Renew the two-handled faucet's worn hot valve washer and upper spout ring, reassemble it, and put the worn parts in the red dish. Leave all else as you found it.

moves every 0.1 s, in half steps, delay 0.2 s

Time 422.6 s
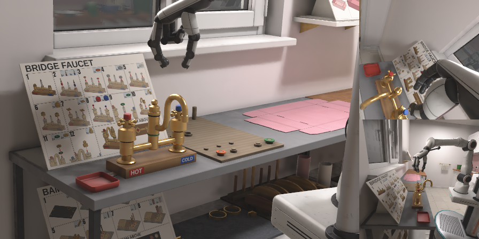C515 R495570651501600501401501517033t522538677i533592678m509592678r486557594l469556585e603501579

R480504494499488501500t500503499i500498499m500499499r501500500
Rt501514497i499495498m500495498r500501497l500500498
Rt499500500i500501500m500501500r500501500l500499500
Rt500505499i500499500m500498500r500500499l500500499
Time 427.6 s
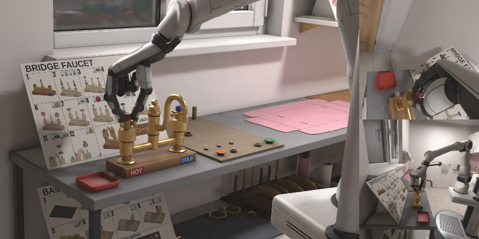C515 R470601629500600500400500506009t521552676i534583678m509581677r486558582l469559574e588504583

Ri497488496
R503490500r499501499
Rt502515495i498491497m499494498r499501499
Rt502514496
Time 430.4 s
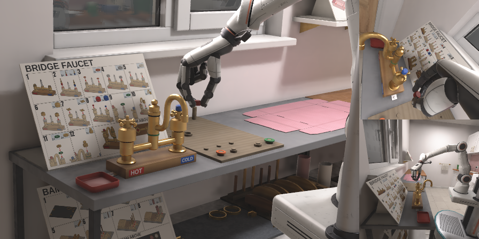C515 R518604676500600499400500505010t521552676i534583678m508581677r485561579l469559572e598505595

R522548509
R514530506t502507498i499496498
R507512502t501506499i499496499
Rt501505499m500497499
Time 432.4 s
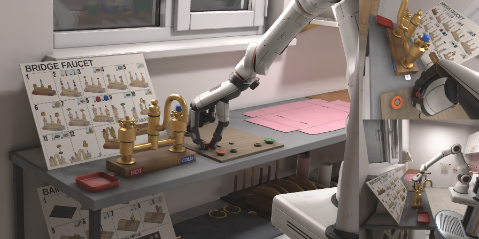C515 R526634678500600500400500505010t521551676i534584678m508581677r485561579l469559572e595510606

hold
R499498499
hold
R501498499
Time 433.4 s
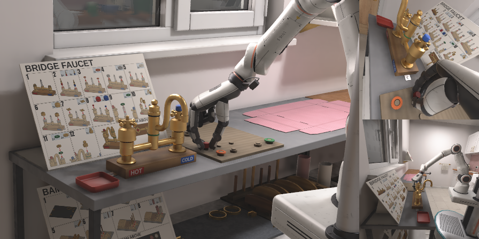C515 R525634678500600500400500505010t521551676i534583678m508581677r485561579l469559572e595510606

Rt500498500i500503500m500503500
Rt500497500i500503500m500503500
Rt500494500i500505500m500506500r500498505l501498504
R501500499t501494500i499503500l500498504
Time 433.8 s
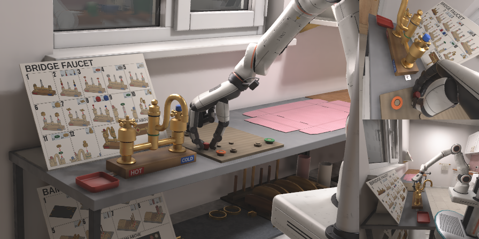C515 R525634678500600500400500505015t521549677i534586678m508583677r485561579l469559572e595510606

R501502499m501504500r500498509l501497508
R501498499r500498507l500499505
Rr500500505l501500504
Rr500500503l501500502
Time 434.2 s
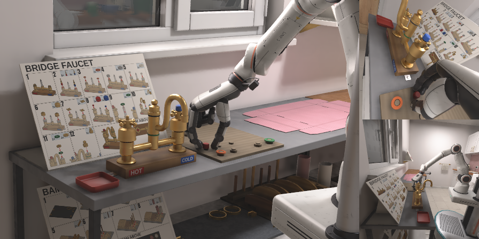C515 R525634678500600500400500505024t521544676i533590678m508589677r486559586l469557578e595510606

Rr500500503l501500502
Rl500500502
Rr500499502l500500502
Rt500498500i500501500m500502500
R501492499t500496500i500503500m500503500l501499501
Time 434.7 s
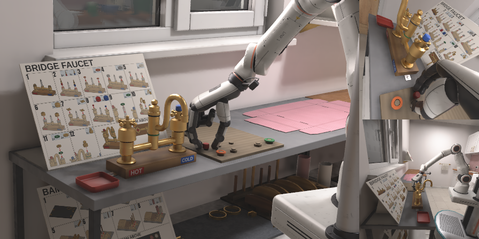C515 R525634678500600500400500505026t522543676i533590678m509590677r486557593l469556584e595510606

R503482497
R503464500t500499500
R503450500
R501442499t500501500
R501442499
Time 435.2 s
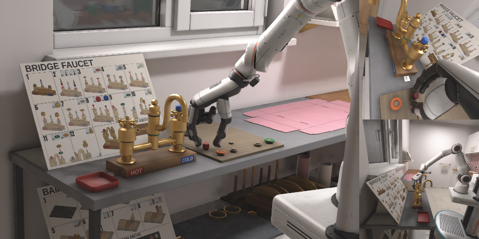C515 R525630678500600500400500505033t521539676i533593678m509593677r486557594l470555584e596509604

R501452499
R501466499
R501480499
hold
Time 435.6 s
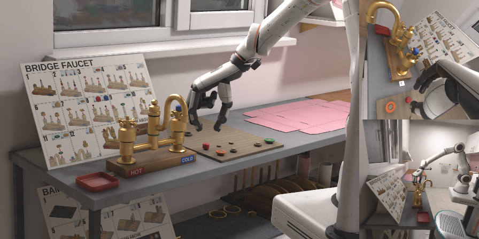C515 R525618678500600500400500505032t521540676i533593678m509593677r486557594l470555584e599506598

hold
hold
hold
Rm500500501
Rt500493502i500510503m499494496
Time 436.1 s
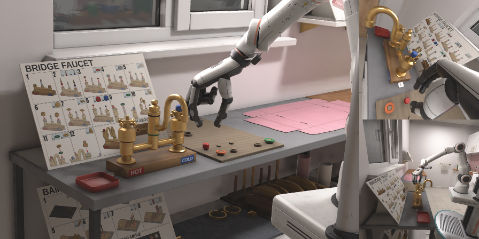C515 R525617678500600500400500505032t521540676i533593678m509593678r486557594l470555584e599506598

Rt499476503i496529504m498476477
Rt500461502i493540501m499472454
Rt501459498i490541495m500481446
Rt501469495i492526494m501496460
Rm501500479
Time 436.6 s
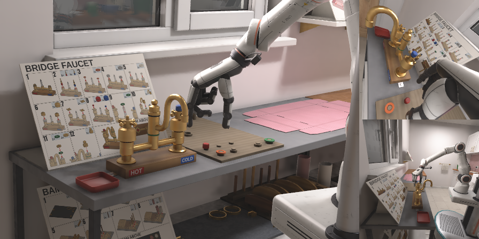C515 R525617678500600500400500505078t521501679i526636680m508563629r486557594l470555584e599506598

Rm501499490
hold
hold
R501486499t500509502i500489502
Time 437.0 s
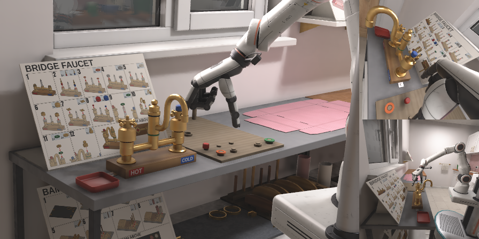C515 R525617678500600500400500505100t522485675i522648676m509562606r486557594l470555584e599506598

R501470499t500515502i500484502
R496450496500498500500t500516501i500483501
R488434492t500511500i500487500
R472420488500496500500t500510500i500487500
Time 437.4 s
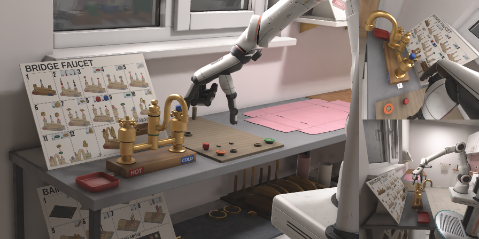C515 R525611677500600500400500505077t522499677i522632678m509562606r486557594l470555584e599505596

R457416480500494500500t500512500i500487500
R444418473500492500500t500512500i500487500
R440428465499492501500t500510500i500488500
R432448457499492501500t500510500i500488500
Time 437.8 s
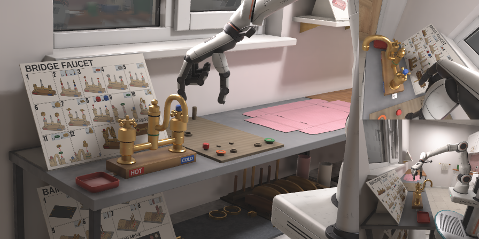C515 R516594674500600501400500501054t522514677i522615678m509562606r486557594l470555584e599504592

R424466448499492501500t500510500i500488500
R421484442500492500500t500510500i500489500
R421494439500492500500t500510500i500490500
R422498436499492501500t500511500i500495500
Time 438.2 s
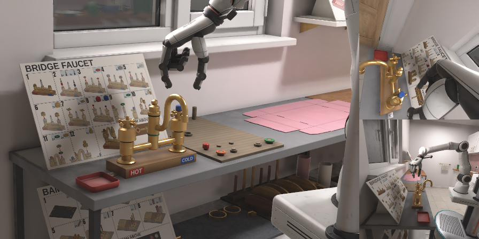C515 R500586664501600500400501495034t522526677i522600678m509562606r486557594l470555584e595504591

R423498438500492503500t500511500i500496500
R427498434500492503500t500509498i501489498m500500498r500501498l500500499
R432498427500492503500t499501500i499498500m499500500r500501500l501500500
R445500417500494503500t500503499i500497499
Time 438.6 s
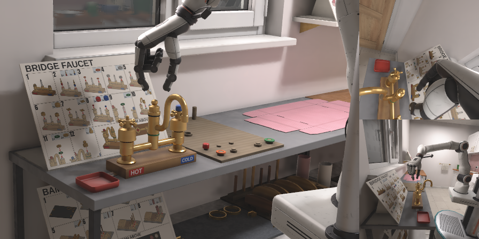C515 R484586652501600500401501489019t522538677i522593678m509562605r486557594l470555584e590505591

R458504414500494503500t501517496i502486496m500500498r500500498l500501498
R473528424500494503500t500501500i499503500m501500500r500499500l500500501
R484556441498494504500i498508502m500500501r500500501l500500501
R493570469
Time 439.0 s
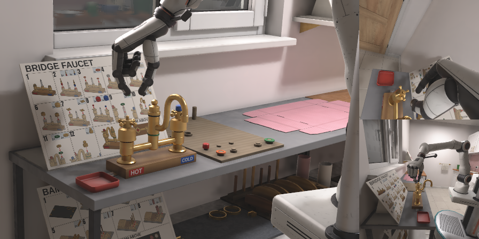C515 R472587635501600500401501484001t522549674i523581675m509562604r486557592l470556583e586506588

R500564492
R504548499i500501500
R506532500
R503514500i501501500m499500500
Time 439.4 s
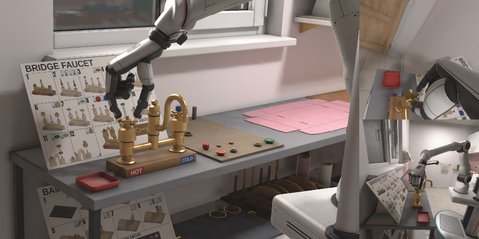C515 R470602629500600500402500482015t521541676i522592678m509562606r486557594l470556585e584506587

hold
R503498500
hold
hold
hold
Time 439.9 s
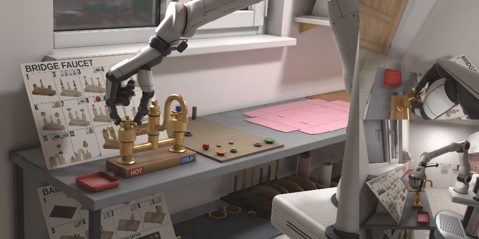C515 R470604629500600500402500482016t521540676i523592678m508562606r486557594l470556585e583507587

R501498501t500504500i500496500
Rm499500500
Rt500504500i501496500
Rt500503500i501496500
Rt500503500i501496500
Rt500503500i501495500
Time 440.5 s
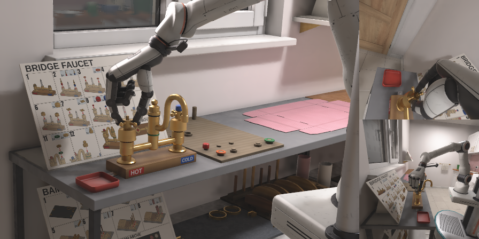C515 R470604630500600500402500482010t522544676i524588678m507562606r486557594l470556585e583507588

Rt500499500i500499499
Rt500503499i499496498m500500498r500500498l500500499
R501498499t501508498i500493497m501499495r500500496l501500496
Rt501510498i500491498m501500495r500500496
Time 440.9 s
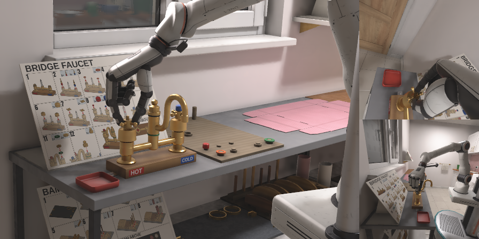C515 R470604630500600500402500482007t522546677i525586679m507562606r486557594l470556585e583507588

Rm501500495r500500496l501501496
Rm501500496r500500496l501501496
R503496500i500491497m501500496r500500496
R503484500m500500496r500501496l500501497
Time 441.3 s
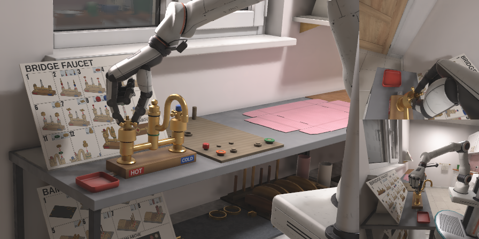C515 R469604629500600500402500482006t522547676i524585678m508562600r486557589l470556581e583507588

R503466500m500500496r500501496l500501497
R504442502t500509497m500500496r500501496l500501497
R508426506m500500496r499501496l500501497
R527428529500502500500m500501496
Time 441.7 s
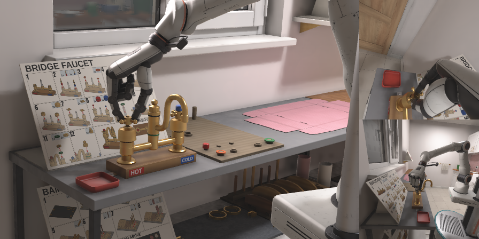C515 R469600630500600500402500482006t522547677i522585678m509562594r486558583l470558575e585506587

R548440554500504500500m500501497r499502498l500501498
R561466571499506499500
R568488579499506499500
R571500585500504497500
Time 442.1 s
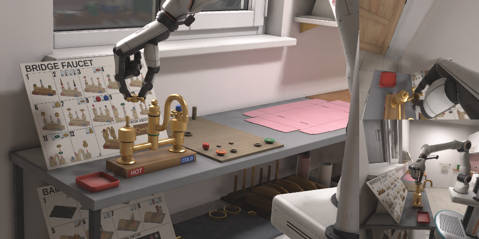C515 R476586638499600500401499484006t521547676i522584678m509563590r486559580l469559573e590504586

R573500585500504497500
R572498583501506499500
R572500583500506500500
R572502583499506499500
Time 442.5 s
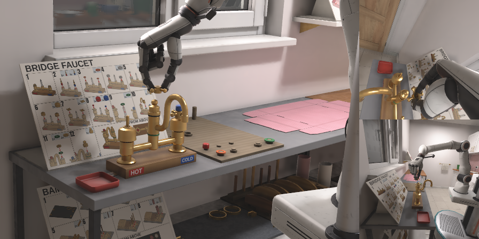C515 R490586653500600500401500488006t521547676i522584678m509563590r485560580l469559572e593504589

R571508582500506497500
R568520582501506499500
R565532579501506499500
R561548574500506497500
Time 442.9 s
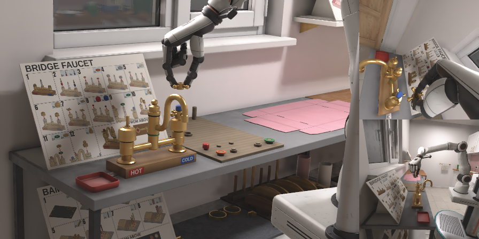C515 R505586671499600499400499492006t521547676i522584678m509563590r485560580l469559572e595505595

R558556571501506499500
R557562570501506499500
R554560567501506499500
R556562568501506499500
